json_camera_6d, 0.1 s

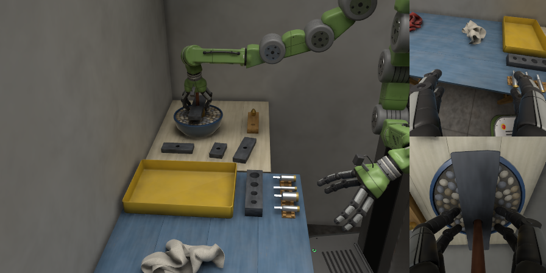R -31 -135 1706, 7 72 69, -99 -3 12, 64, tips 18 -40 146, 18 40 146, -18 40 147, -18 -40 147. L 340 177 1034, -74 60 32, -3 -51 86, 126, tips 18 74 147, 18 -74 147, -18 -74 147, -18 74 147. Base. Camera 856, -4 -86 -50
{"right": {"position": [-0.031, -0.135, 1.706], "rotation": [-0.108, 0.694, -0.712, -0.992, -0.027, 0.125], "gripper": 0.064, "thumb": [0.018, -0.040, 0.146], "index": [0.018, 0.040, 0.146], "middle": [-0.018, 0.040, 0.147], "ring": [-0.018, -0.040, 0.147]}, "left": {"position": [0.340, 0.177, 1.034], "rotation": [-0.677, -0.623, -0.392, -0.031, -0.508, 0.861], "gripper": 0.126, "thumb": [0.018, 0.074, 0.147], "index": [0.018, -0.074, 0.147], "middle": [-0.018, -0.074, 0.147], "ring": [-0.018, 0.074, 0.147]}, "base": [0.000, 0.000, 0.000]}

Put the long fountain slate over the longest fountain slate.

{"right": {"position": [-0.032, -0.145, 1.700], "rotation": [-0.108, 0.694, -0.712, -0.992, -0.027, 0.125], "gripper": 0.065, "thumb": [0.018, -0.040, 0.146], "index": [0.018, 0.041, 0.146], "middle": [-0.018, 0.041, 0.147], "ring": [-0.018, -0.040, 0.147]}, "left": {"position": [0.340, 0.177, 1.034], "rotation": [-0.676, -0.623, -0.392, -0.031, -0.508, 0.861], "gripper": 0.126, "thumb": [0.018, 0.074, 0.147], "index": [0.018, -0.074, 0.147], "middle": [-0.018, -0.074, 0.147], "ring": [-0.018, 0.074, 0.147]}, "base": [0.000, 0.000, 0.000]}
